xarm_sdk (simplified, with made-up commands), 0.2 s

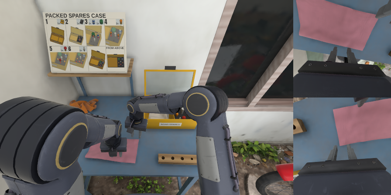R 441 60 70, -10 5 -99, 17 99 3, 31. L 333 152 72, 1 6 -100, 5 -100 -6, 32. Base. Head 0 41. Camera 57 1 696, 75 0 -66, 0 -100 0
right.set_servo_cartesian([441.0, 59.6, 70.1, 178.1, -6.0, 170.5])
right.set_gripper_position(239)
left.set_servo_cartesian([332.7, 152.4, 72.2, -176.5, -0.5, 3.0])
left.set_gripper_position(245)
base.move(0.0, 0.0, 0.0)
head.move(0.1, 41.4)

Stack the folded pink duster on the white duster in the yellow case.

right.set_servo_cartesian([439.7, 60.6, 65.4, 177.5, -5.2, 172.0])
left.set_servo_cartesian([330.4, 122.5, 66.6, -176.5, -1.9, -0.5])
base.move(0.0, -0.2, 0.0)
